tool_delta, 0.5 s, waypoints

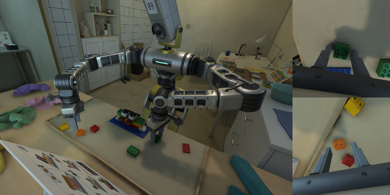R -305 423 480, 0 100 0, -23 0 97, 45. L 73 464 453, 0 100 0, -69 0 -72, 45. Base. Camera 493, 2 49 87, 100 -5 0

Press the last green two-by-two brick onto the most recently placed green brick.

R500500500 L500500502500500500460 B500500500
